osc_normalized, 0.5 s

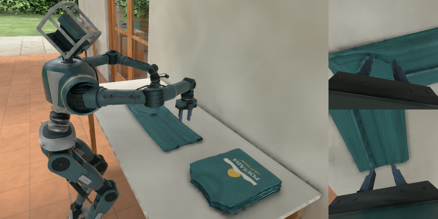R 564 -272 147, 0 0 -100, 100 0 0, 45. L 610 124 111, 25 -12 -96, -42 -91 1, 49. Base. Camera -80 -1186 757, 44 78 -45, 89 -46 6

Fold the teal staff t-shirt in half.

[0.000, 0.000, 0.000, 0.000, 0.000, 0.000, 0.18, -0.164, -0.023, 0.146, 0.014, 0.007, 0.137, 0.10, 0.000, 0.000, 0.000]
